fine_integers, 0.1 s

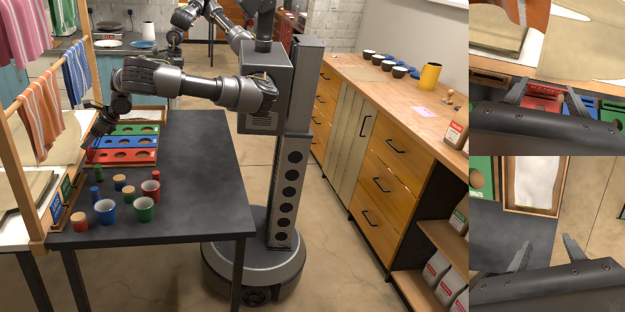R 441 -262 167, 10 1 -99, 49 -87 4, 61. L 682 211 90, 66 9 -74, 13 -99 0, 70. Base. Camera 171 1295 722, -3 -85 -52, -100 0 5
44120,-26157,16744,30209,7919,1570,6081,68204,21073,9037,-28830,-1849,-11068,6951,0,0,0

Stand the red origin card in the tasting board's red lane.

44121,-26159,16742,30210,7919,1570,6081,68220,21070,8717,-28833,-1844,-11072,6672,-10,0,0
